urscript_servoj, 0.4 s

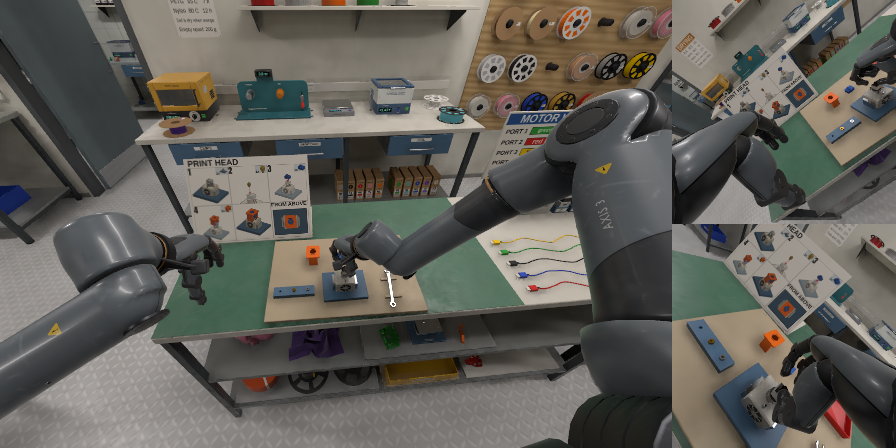R joints 102 57 -139 111 15 -27 122, 577 -140 104, 1 2 -100, 98 20 1, 8, tips 17 29 107, 25 64 109, 6 43 75, -13 40 67. L joints 26 63 -30 142 42 -87 57, 482 159 263, 0 0 -100, -99 15 0, 69, tips 17 -4 124, 27 -89 125, 6 -90 125, -13 -40 66. Torso joints 758. Camera 132 -17 669, 73 -17 -66, -22 -98 0
servoj([1.7862, 0.9922, -2.4299, 1.9311, 0.2604, -0.4697, 2.1240]) # right
rq_move(233) # right
set_thumb([0.017, 0.029, 0.107]) # right
set_index([0.025, 0.064, 0.109]) # right
set_middle([0.006, 0.043, 0.075]) # right
set_ring([-0.013, 0.040, 0.067]) # right
servoj([0.4571, 1.1015, -0.5175, 2.4853, 0.7311, -1.5166, 1.0004]) # left
rq_move(73) # left
set_thumb([0.017, -0.004, 0.124]) # left
set_index([0.027, -0.089, 0.125]) # left
set_middle([0.006, -0.090, 0.125]) # left
set_ring([-0.013, -0.040, 0.066]) # left
set_torso([0.758])

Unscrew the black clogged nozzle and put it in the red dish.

servoj([1.6124, 0.8686, -2.0662, 1.9614, 0.8733, -1.2293, 2.3996]) # right
set_index([0.026, 0.064, 0.109]) # right
servoj([0.4519, 1.1053, -0.5079, 2.4859, 0.7381, -1.5131, 0.9970]) # left
set_index([0.028, -0.089, 0.125]) # left
set_torso([0.756])
